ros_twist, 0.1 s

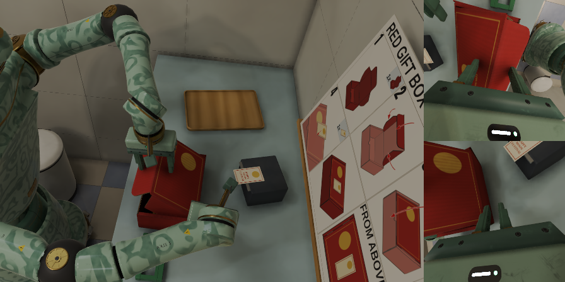R 695 -79 99, -4 61 -79, 99 -5 -9, 18. L 543 -7 157, 9 -1 -100, -100 1 -9, 66. Base. Camera 661 -527 919, 2 63 -77, 99 9 9

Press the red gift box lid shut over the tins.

right_twist: {linear: {x: -0.003, y: 0.033, z: -0.058}, angular: {x: -0.25, y: -0.18, z: 0.16}}
right_gripper: {position: 0.018}
left_twist: {linear: {x: 0.000, y: 0.000, z: 0.000}, angular: {x: 0.00, y: 0.00, z: 0.00}}
left_gripper: {position: 0.066}
cmd_vel: {linear: {x: 0.000, y: 0.000}, angular: {z: 0.00}}
